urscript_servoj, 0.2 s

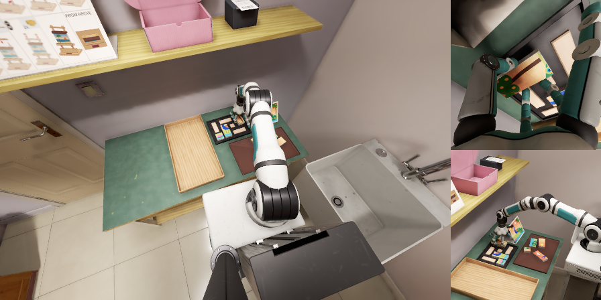R joints 13 76 51 0 52 -108, 743 -151 53, 0 0 -100, -10 100 0, 55, tips 0 -36 147, 108 -35 133, 21 29 147, -21 29 147, -110 -35 132. Torso joints 809. Base. Camera 8 168 938, 48 -14 -87, -27 -96 0
servoj([0.2199, 1.3317, 0.8947, 0.0029, 0.9084, -1.8905])
rq_move(166)
set_thumb([0.000, -0.036, 0.147])
set_index([0.108, -0.035, 0.133])
set_middle([0.021, 0.029, 0.147])
set_ring([-0.021, 0.029, 0.147])
set_little([-0.110, -0.035, 0.132])
set_torso([0.809])
set_base([0.000, 0.000, 0.0000])

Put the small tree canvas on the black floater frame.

servoj([0.2219, 1.3572, 0.8686, 0.0097, 0.9155, -1.8970])
rq_move(190)
set_thumb([0.000, -0.034, 0.147])
set_middle([0.019, 0.027, 0.147])
set_ring([-0.020, 0.027, 0.147])
set_little([-0.111, -0.036, 0.131])
set_base([0.000, 0.000, 0.0001])
